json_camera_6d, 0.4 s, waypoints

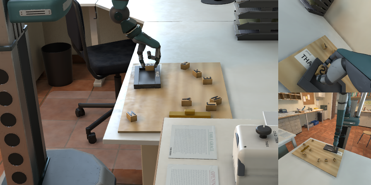R 43 -110 1817, 1 92 40, 100 0 -3, 18, tips 15 22 124, 15 68 126, 6 44 67. Base. Camera 732, -4 -90 -43
{"arm": {"position": [0.043, -0.110, 1.817], "rotation": [0.029, -0.402, 0.915, 1.000, 0.004, -0.029], "gripper": 0.018, "thumb": [0.015, 0.022, 0.124], "index": [0.015, 0.068, 0.126], "middle": [0.006, 0.044, 0.067]}, "base": [0.000, 0.000, 0.000]}

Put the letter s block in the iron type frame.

{"arm": {"position": [0.045, -0.107, 1.824], "rotation": [0.028, -0.403, 0.915, 1.000, 0.002, -0.029], "gripper": 0.004, "thumb": [0.015, 0.028, 0.123], "index": [0.016, 0.062, 0.125], "middle": [0.006, 0.044, 0.067]}, "base": [0.000, 0.000, 0.000]}
